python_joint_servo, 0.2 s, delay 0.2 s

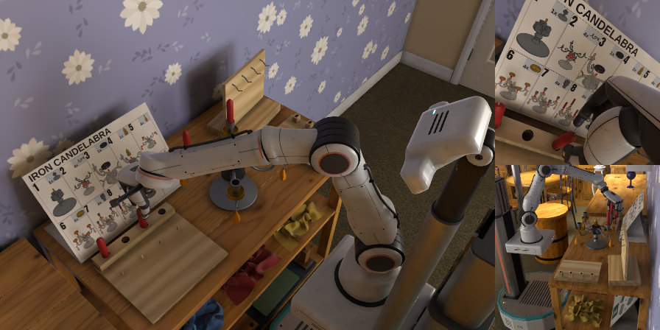R joints -33 20 93 -51 53 53, 657 295 122, 0 -1 -100, 98 -21 0, 21, tips 21 37 177, 22 96 178, 9 61 105, -14 57 94, -30 56 84. Torso joints 381. Base. Camera -103 727 1154, 44 -53 -72, -76 -65 1
arm.servo_j([-0.579, 0.352, 1.624, -0.891, 0.924, 0.920])
arm.gripper.move(0.021)
arm.move_thumb(0.021, 0.037, 0.177)
arm.move_index(0.022, 0.096, 0.178)
arm.move_middle(0.009, 0.061, 0.105)
arm.move_ring(-0.014, 0.057, 0.094)
arm.move_little(-0.030, 0.056, 0.084)
torso.move(0.381)
base.move(0.000, 0.000, 0.000)

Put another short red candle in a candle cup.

arm.servo_j([-0.579, 0.370, 1.653, -0.910, 0.877, 0.978])
arm.move_thumb(0.022, 0.037, 0.177)
arm.move_index(0.021, 0.095, 0.178)
arm.move_middle(0.009, 0.062, 0.104)
